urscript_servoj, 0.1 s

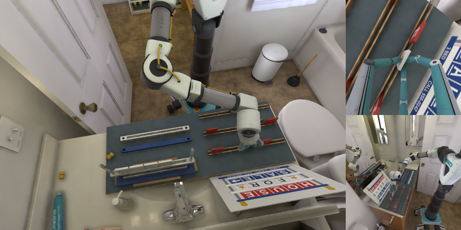R joints 67 35 -96 90 76 -54 73, 606 -83 66, 8 29 -95, 96 -28 0, 10, tips 0 -12 199, 9 6 198, -9 6 198. Torso joints 535. Base. Camera 737 -507 945, -45 16 -88, 42 90 -5
servoj([1.1677, 0.6125, -1.6827, 1.5633, 1.3199, -0.9383, 1.2662])
rq_move(240)
set_thumb([0.000, -0.012, 0.199])
set_index([0.009, 0.006, 0.198])
set_middle([-0.009, 0.006, 0.198])
set_torso([0.535])
set_base([0.000, 0.000, 0.0000])

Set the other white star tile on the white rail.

servoj([1.1690, 0.6126, -1.6820, 1.5633, 1.3212, -0.9397, 1.2657])
rq_move(209)
set_thumb([0.000, 0.019, 0.185])
set_index([-0.024, -0.015, 0.179])
set_middle([0.025, -0.014, 0.179])
